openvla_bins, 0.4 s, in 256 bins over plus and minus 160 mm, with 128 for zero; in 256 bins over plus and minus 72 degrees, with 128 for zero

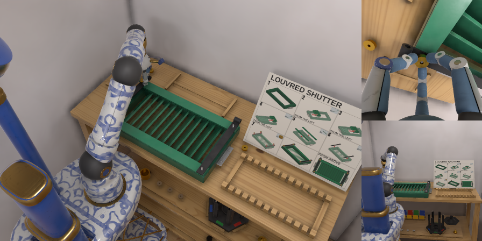R -167 -180 1621, 3 62 78, -60 64 -48, 19, tips 0 -17 145, 15 9 145, -15 10 145. Base. Camera 1220, -3 -62 -78

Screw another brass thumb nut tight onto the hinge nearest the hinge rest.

128 128 128 129 147 152 7 128 131 126 125 126 125 131 125 125 128 128 128
